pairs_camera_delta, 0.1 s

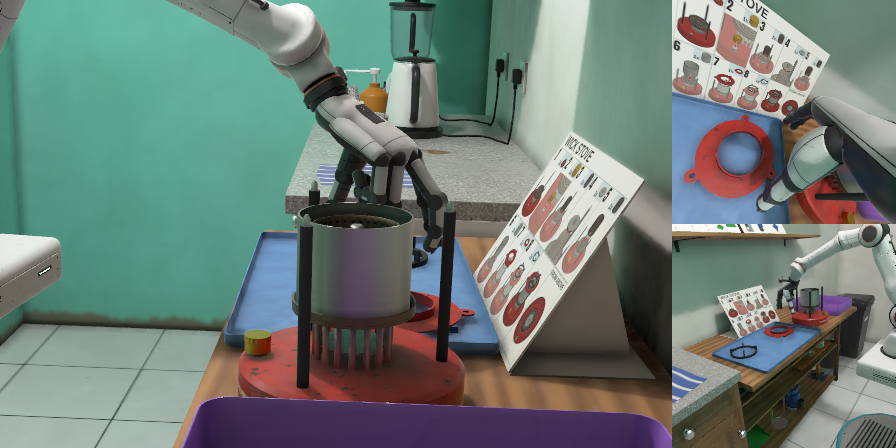R 62 7 1412, -4 97 23, 90 14 -42, 136, tips 22 -16 175, 33 149 177, 9 149 178, -14 57 94, -30 55 85. Camera 492, 3 -97 -24

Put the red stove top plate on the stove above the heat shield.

position x=+15 y=+31 z=+33 rotation rx=+0.0 ry=-0.3 rz=-0.5 thumb thumb_x=+0 thumb_y=+0 thumb_z=+0 index index_x=+0 index_y=-1 index_z=+1 middle middle_x=+0 middle_y=+0 middle_z=+0 ring ring_x=+0 ring_y=+1 ring_z=+0 little little_x=+0 little_y=+0 little_z=+0
